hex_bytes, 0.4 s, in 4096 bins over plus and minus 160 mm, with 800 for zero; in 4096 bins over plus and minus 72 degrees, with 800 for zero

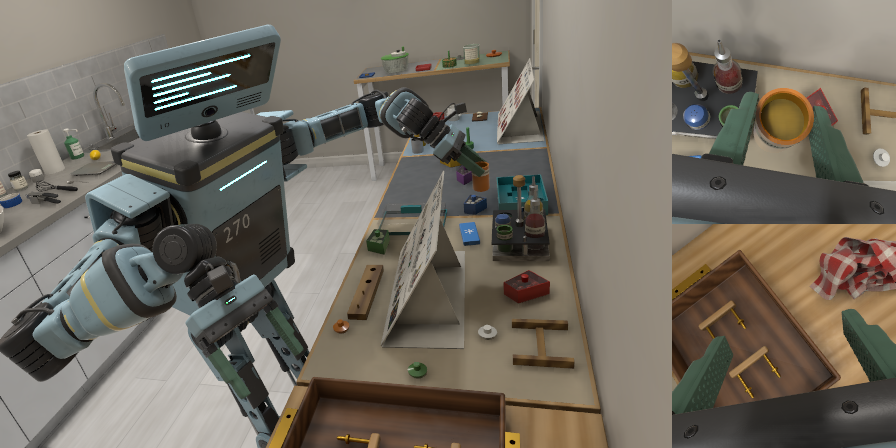R -182 484 544, 46 77 -44, -68 -1 -73, 90. L 278 516 1204, 69 68 -25, -35 1 -94, 41. Base. Camera 1682, -8 45 89, 98 17 0

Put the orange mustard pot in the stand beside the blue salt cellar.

8008008008008008002EE6F63F4A1480B7FE7F2AD7800800800
